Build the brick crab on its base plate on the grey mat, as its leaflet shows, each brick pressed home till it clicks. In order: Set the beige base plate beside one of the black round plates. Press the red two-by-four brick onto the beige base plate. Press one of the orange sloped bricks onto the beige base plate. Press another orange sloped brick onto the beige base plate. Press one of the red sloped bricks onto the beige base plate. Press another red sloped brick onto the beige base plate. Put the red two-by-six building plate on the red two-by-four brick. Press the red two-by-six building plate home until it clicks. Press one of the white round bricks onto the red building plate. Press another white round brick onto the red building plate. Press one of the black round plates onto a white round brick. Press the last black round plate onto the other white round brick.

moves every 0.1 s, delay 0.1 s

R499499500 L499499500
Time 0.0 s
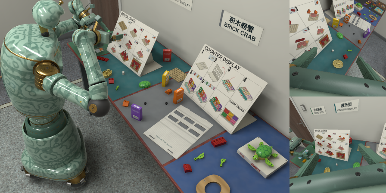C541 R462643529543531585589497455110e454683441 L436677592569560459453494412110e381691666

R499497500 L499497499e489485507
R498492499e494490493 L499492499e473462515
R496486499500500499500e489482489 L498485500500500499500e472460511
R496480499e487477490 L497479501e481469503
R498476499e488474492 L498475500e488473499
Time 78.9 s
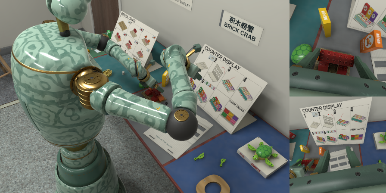C541 R557660466552571547567500426044e529632368 L519723522553578534554500416095e443672558

hold
hold
hold
L499500501
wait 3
L500507501500501499500
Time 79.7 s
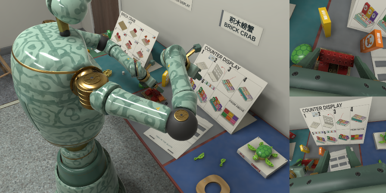C541 R557660466552571547567500426044e529632368 L519724523553578533553500415095e442672559

L500514502501501498500
L500514501
L499511500
L499508500
L500505500
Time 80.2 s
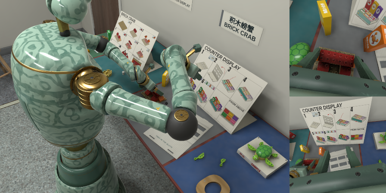C541 R557660466552571547567500426044e529632368 L519729523555577534552500415095e441674558

L500502500
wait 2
L499502500
L499505500
L499506500
hold
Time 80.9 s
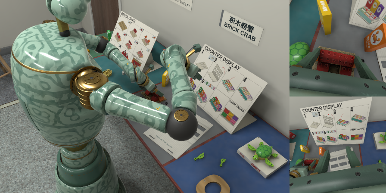C541 R557660466552571548567500426044e529632368 L519731523555576534552500415095e441675557

L499504500
L499502500
L499501500
hold
hold
L499500500499500500510
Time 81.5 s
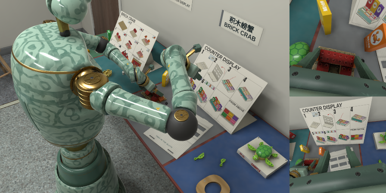C541 R557660466552571547567500426044e529632368 L519731523555576534552500415095e441675558

L499498500
L500492500e503494503
L500487500
L499491499
hold
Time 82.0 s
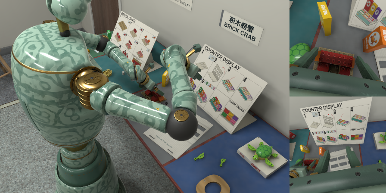C541 R557660466552571548567500426044e529632368 L519728523555577533552499415105e441673559

hold
L500499500
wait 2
L499499500500500500460
L499500500500500500460
L500500500500500500460
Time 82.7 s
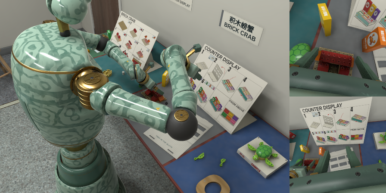C541 R557660466552571548567500426044e529632368 L519727523555577533552499415102e441673559

L500500500500500500460
L500499500500500500460
L499499500500500500476
hold
hold
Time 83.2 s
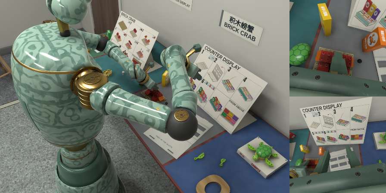C541 R557660466552571547567500426044e529632368 L519727523555577533552499415000e441673559

hold
L500502500
L500506500
L500511500
L499515499
L499515499
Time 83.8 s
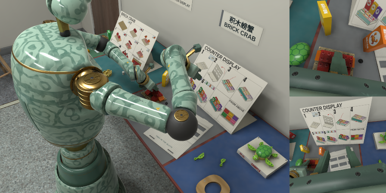C541 R557660466552571547567500426044e529632368 L519729523555577533552499415000e441674558

L499518499
L498517501
L498515501
L498500501
L498485501
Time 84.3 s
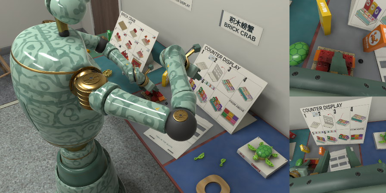C541 R556660466552571548567500426044e529632368 L519730523557575534552499415000e441674558

L499482500
hold
hold
hold
hold
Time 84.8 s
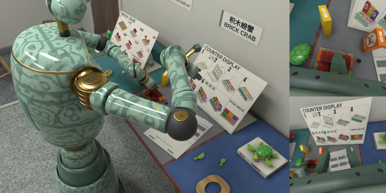C541 R557660466552571548567500426044e529632368 L519726523555577533552499415000e441673559

hold
L505502491
L510505483
L507506486
L502506495
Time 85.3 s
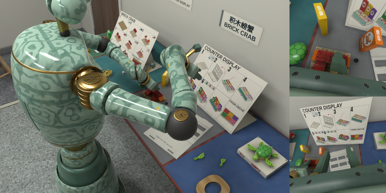C541 R557660466552571547567500426044e529632368 L521727519555577533552499415000e444673556

L499511500
L499515500
L500515500
L499517499
L499518499
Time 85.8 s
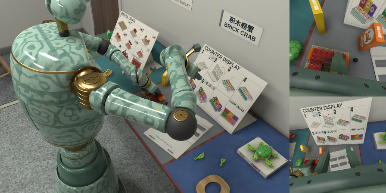C541 R556659466552571548567500426044e529632368 L522730518557575534552499415000e444675554

L499514500
L499499500
L499484500
L500481500
hold
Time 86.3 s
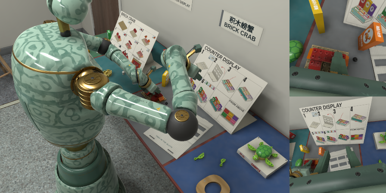C541 R557660466552571547567500426044e529632368 L522730518555576533552499415000e444675555

L499498500
hold
L498500503
L489503518
L481506532
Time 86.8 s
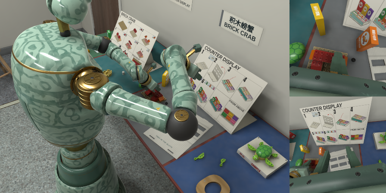C541 R557660466552571548567500426044e529632368 L522726519555577533552499415000e444674555

L485506524e483495518
L494506508e495497505
L500511500
L500516499
L499514500
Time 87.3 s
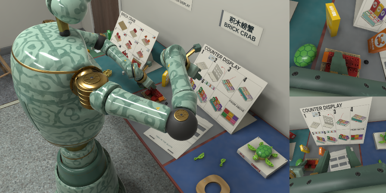C541 R557660466552571548567500426044e529632368 L516730527555577533552499415000e437673562

L499516500
L499517500
L499514501
L499500501
L499485501
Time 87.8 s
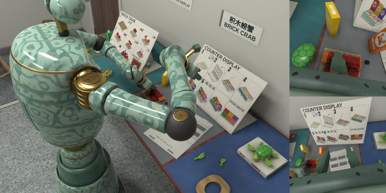C541 R556660466552571548567500426044e529632368 L516730527557575534552499415000e437673561

L500481501
hold
hold
hold
hold
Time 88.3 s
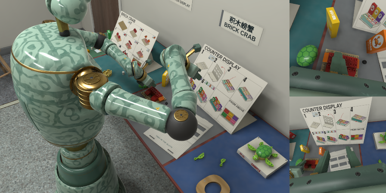C541 R557660466552571548567500426044e529632368 L516726528555577533552499415000e437671563

hold
L500499499
L500499499
hold
hold
